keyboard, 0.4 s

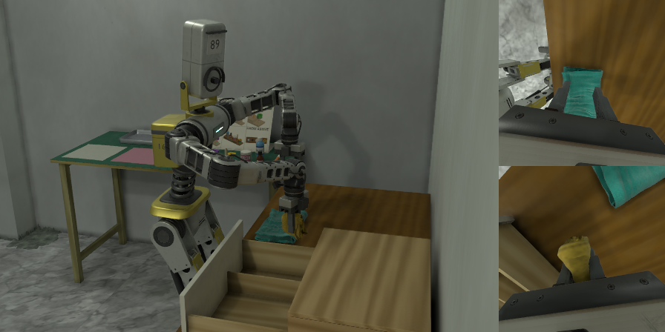R 135 782 1682, 0 100 0, 60 0 80, 22. L 145 713 2050, 0 100 0, 89 0 -46, 44. Base. Camera 1679, -1 32 95, 100 2 0

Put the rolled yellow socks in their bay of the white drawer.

R> a24 r38 s74 q7 x1
